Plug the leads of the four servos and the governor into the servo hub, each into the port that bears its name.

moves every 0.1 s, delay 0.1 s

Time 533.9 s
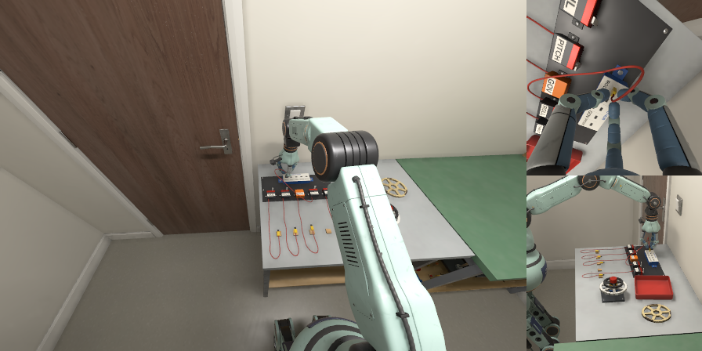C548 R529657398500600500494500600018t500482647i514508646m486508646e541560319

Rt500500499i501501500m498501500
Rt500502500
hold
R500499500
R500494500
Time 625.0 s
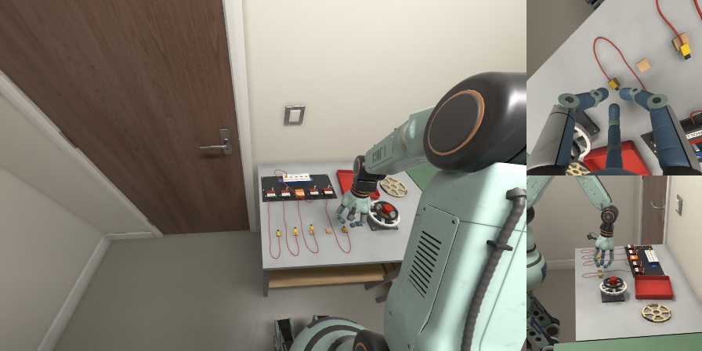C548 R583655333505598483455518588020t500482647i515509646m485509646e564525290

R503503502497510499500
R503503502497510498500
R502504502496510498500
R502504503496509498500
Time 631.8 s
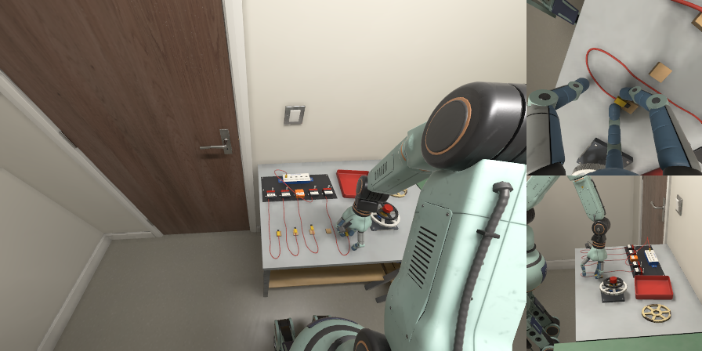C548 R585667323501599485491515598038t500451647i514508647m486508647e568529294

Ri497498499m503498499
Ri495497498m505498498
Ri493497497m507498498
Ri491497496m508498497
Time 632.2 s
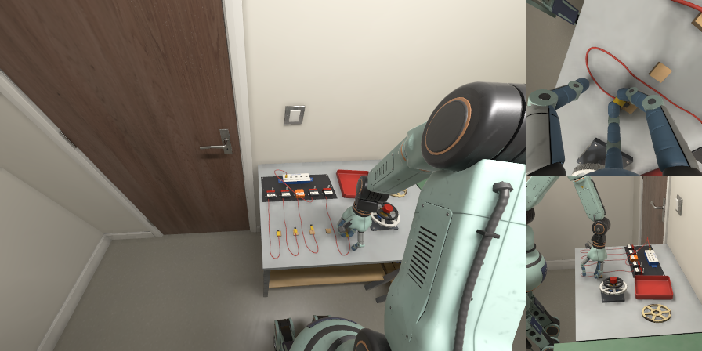C548 R585667323501599485491515598034t500451647i512506647m488506647e568529294

Ri490498496m509498497
Ri489499495m510499496
Ri488500495m511499495
hold
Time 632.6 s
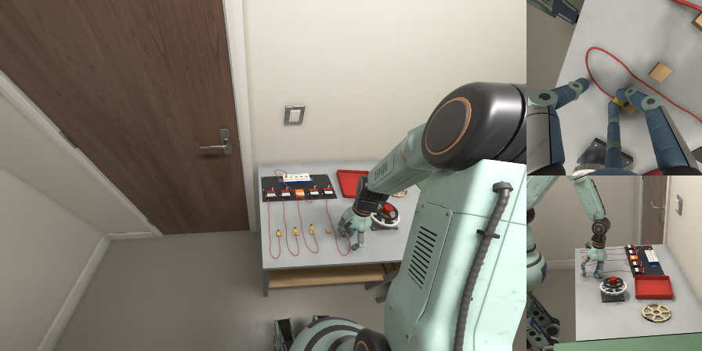C548 R585667323501599485491515598033t500452647i511505647m489505647e568529294

hold
R500499499499500500500
R500499498497500500500
R500499499494501499500
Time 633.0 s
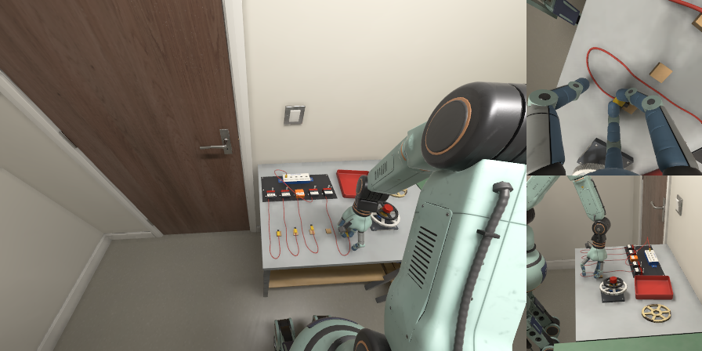C548 R585667323501599484491516598033t500451647i511505647m489505647e568529294

R500499499490501499500
R500500500487501499500
R500500500485502499500
R500500501484502499500
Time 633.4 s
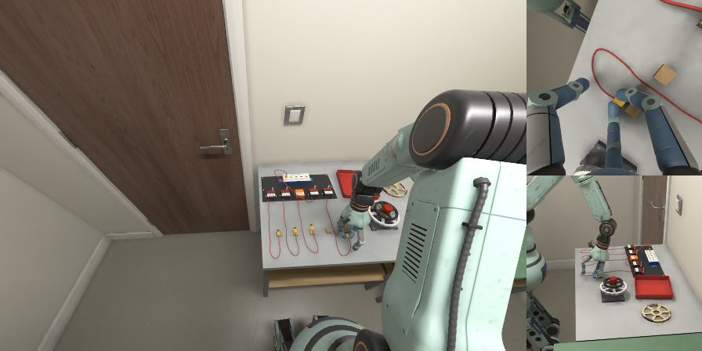C548 R585667322502595468493532594033t500451647i511505647m489505647e568532298

R500500502484501499500
R500500504486500499500
R500500504489500499500
R500500504494500500500
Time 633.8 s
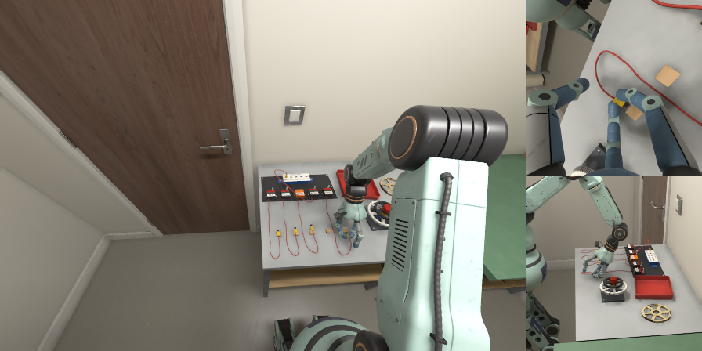C548 R585666323503585448495553585033t500451647i511505647m489505647e568541306

R500499503
R500498502503500500500
R500498502508500500500
R500497501512500500500
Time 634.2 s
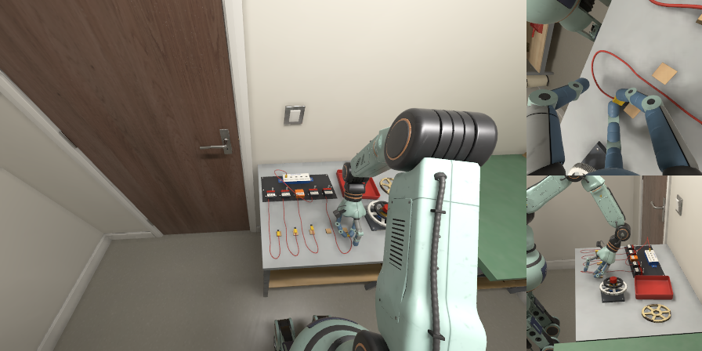C548 R585666324503585447495553585033t500451647i511505647m489505647e568543308

R500498501515500501500
R500499501517500501500
R500499501517500501500
R499500501517500501500
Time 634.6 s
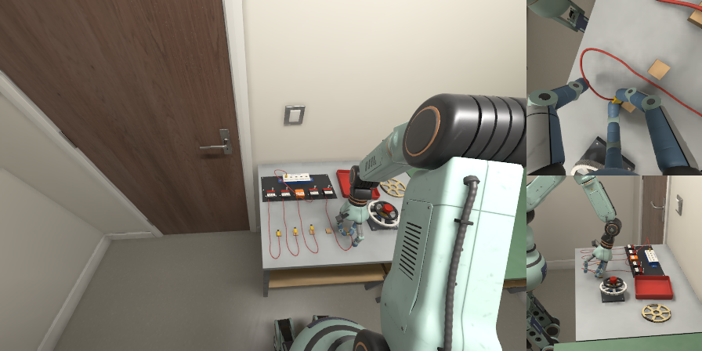C548 R585666325502595468494532595033t500451647i511505647m489505647e568535300

R500501501518500501500
R500501500518500502500
R500501499517500501500
R500500499511500500500
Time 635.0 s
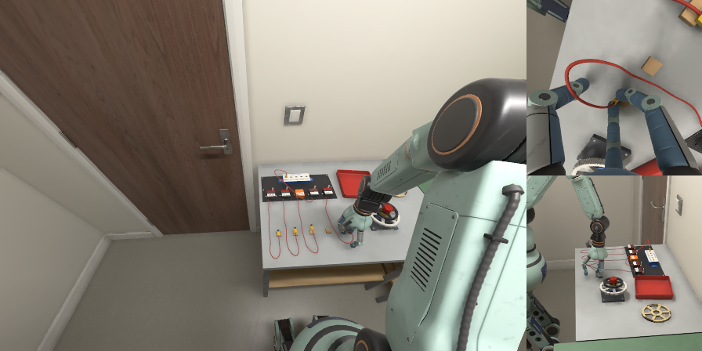C548 R584666326500600494494506600033t500451647i511505647m489505647e568527292

R500500500
hold
hold
Rt500502500i499501500m501501500
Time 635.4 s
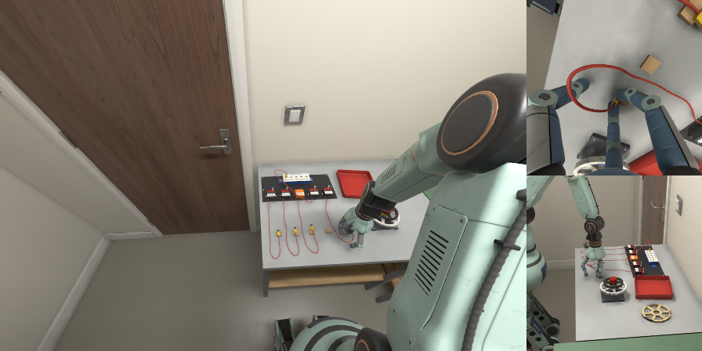C548 R585666326500600501494499600033t500451647i511505647m489505647e568525289

Rt500521500m502502499
Rt500513504i498503499m504502498
Rt500513504i496503499m506502498
Rt500515501i494503497m507502497
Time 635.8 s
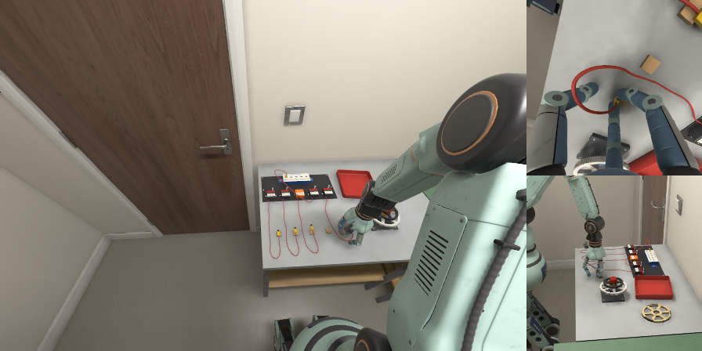C548 R585666326500600500494500600025t500466649i512506647m488507647e568526289

Rt500520498i492501497m508500497
Rt500522496i491499496m509498497
Rt500516496i489497496m509496497
hold
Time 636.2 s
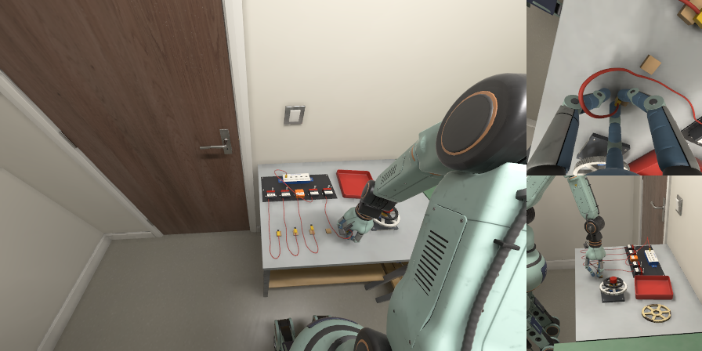C548 R585666326500600500494500600010t500488648i512508647m489507647e568526289

hold
hold
R499499504i499499500m501500499
R499497507i500499500
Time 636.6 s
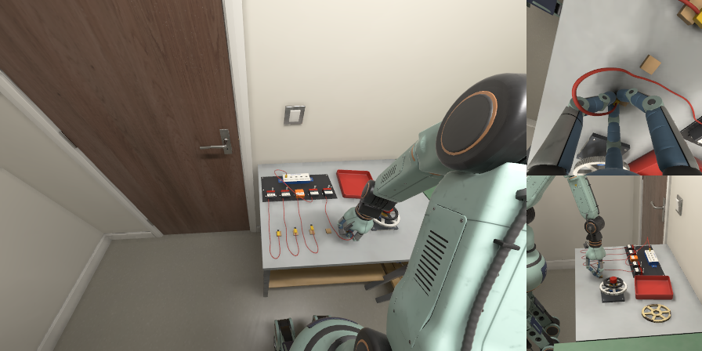C548 R584666326500600500494500600005t500494646i511507647m488506648e568526289

R499498506t500499500i501501500m499501500
Rt500496500i502503499m498502500
Rt500494500i503504499m496503500
hold
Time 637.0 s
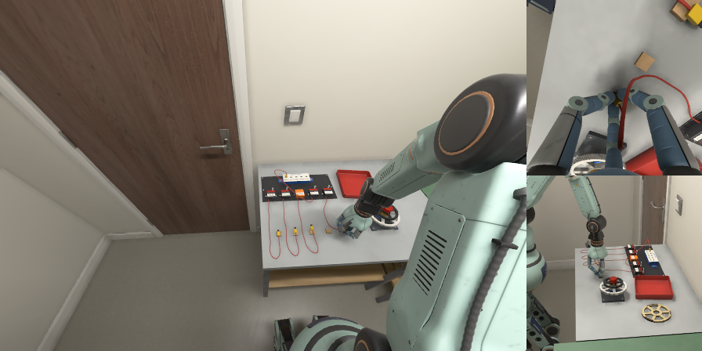C548 R584665328500600500494500600010t500492646i513507647m486507648e568526290

Rt500495500i501501500m499501500
Ri499499500m501500499
Rt500499501i499499500m503499499
Rt500503501i496497500m506497499
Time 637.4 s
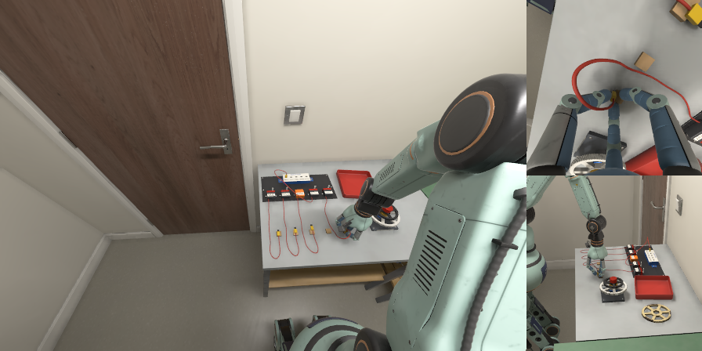C548 R584665328500600500494500600016t500486646i514509647m485508647e568526290

Ri496497500
Rt500505500i496497500m505498500
Rt500505500i495497500m504498500
Rt500500499i499499500m504498500
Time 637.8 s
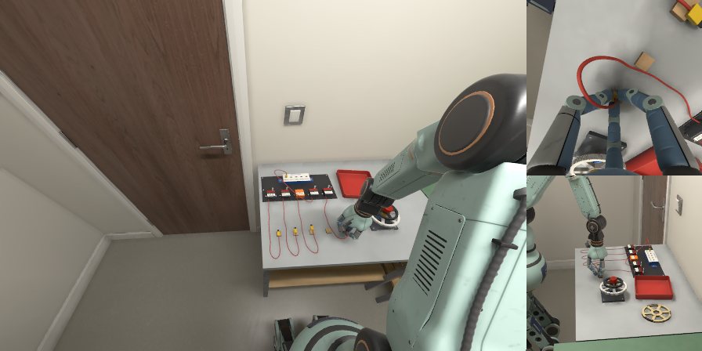C548 R584665328500600500494500600007t500489647i511507647m490506647e568526290

Rt500499499m504497500
Rt500506497i494496496m504497497
Rt500513495i486491492m511494493
Rt500516493i483490489m513492490
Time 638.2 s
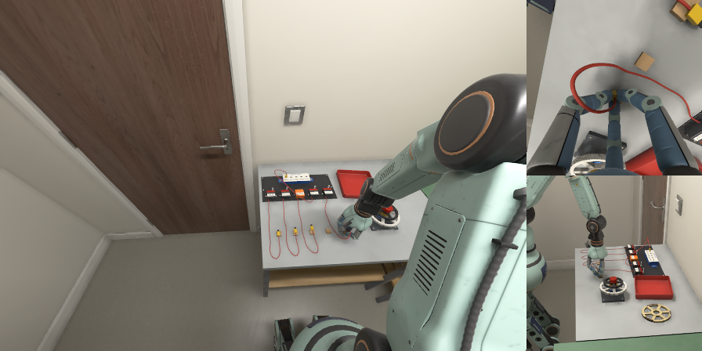C548 R584665328500600500494500600003t500490646i510506647m494504646e568526290

Rt500514493i484490490
Ri485489490
Rm511492492
R500498500
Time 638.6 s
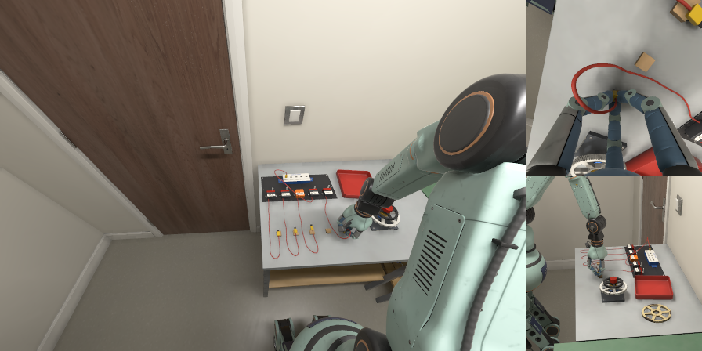C548 R584665328500600500494500600001t500492646i508506646m495504645e568526290

R500495500
R500490501
R500483503
R500479505
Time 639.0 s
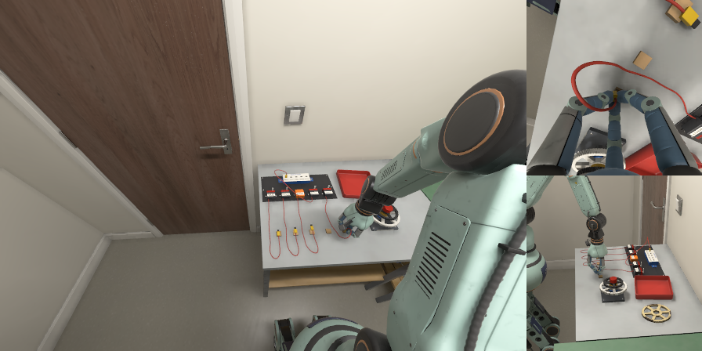C548 R584662328500600500494500600001t500492646i508506646m495504645e567524288

R499478507i486488490
R499483507
R500493504
hold
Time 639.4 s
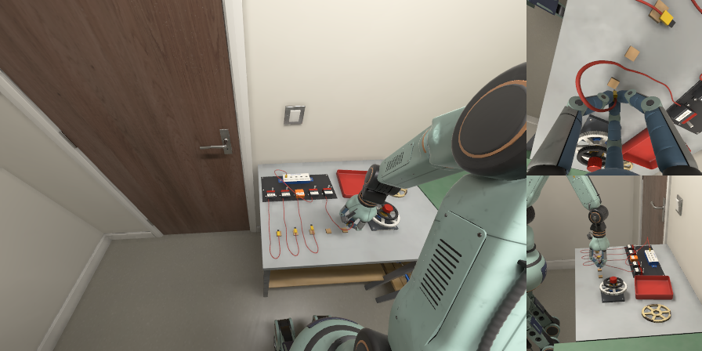C548 R584654331500600501494499600001t500492646i508506646m495504645e565521283

hold
hold
R494491508500503501500t500512494i488488491m510492493
R488481517499505502500t500510495i489489493m508493495
R484473524499506502500t500509495i490490493m506494495
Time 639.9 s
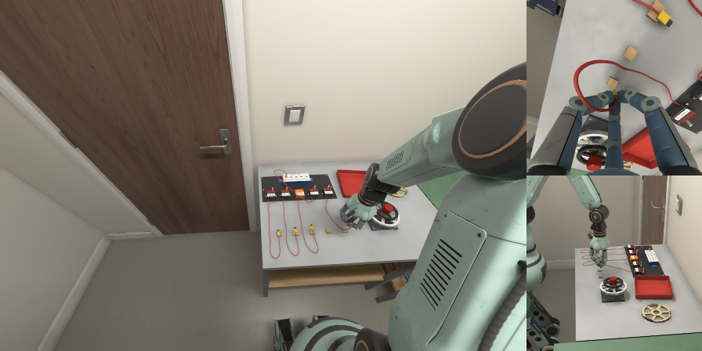C548 R583653332499600501496499600001t500492647i509506646m495504645e564520282

R481469529499507502500t500509495i491491494m505495496
R479469531500508502500
R478471533500508502500t500510495i490490494m506495496
R476477535499508503500t500511495i490489493m507494495
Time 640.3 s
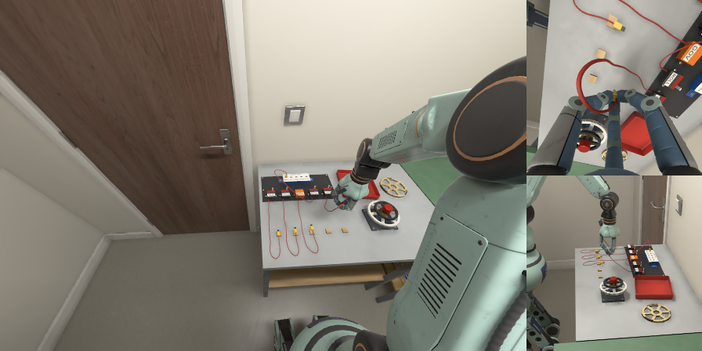C548 R575640344497600499506501600001t500491647i509506647m494503645e560519281

R475484538499508503500
R474490540500507502500
R473496540500507502500
R472499540500507503500
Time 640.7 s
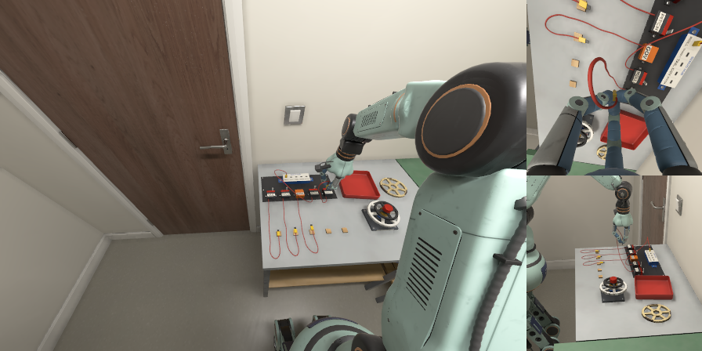C548 R563632361494600499518502598001t500491647i509505647m494503645e558523288

R472500541500507503500i490490493m506495496
R473500540500507502500
R472501540500507502500
R472503540500506502500
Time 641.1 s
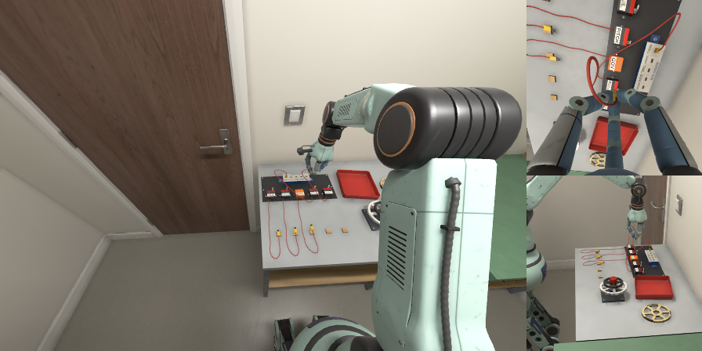C548 R551632378490600498529504596001t500491647i509505647m494503645e554533300

R474507539500505502500
R478520533501505502500
R483532525501505501500t500510495i488493493m509495495
R491534514
